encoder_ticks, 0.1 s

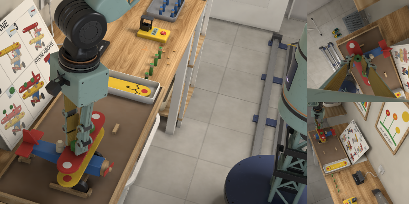R joints -48 55 71 0 54 -7, 670 722 189, 0 0 -100, 82 -57 0, 29. Torso joints 210. Camera 352 1591 1076, 13 -77 -63, -96 -25 12
1496,2678,2856,2047,2659,1971,29,210

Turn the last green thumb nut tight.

1497,2679,2856,2047,2659,2209,23,210
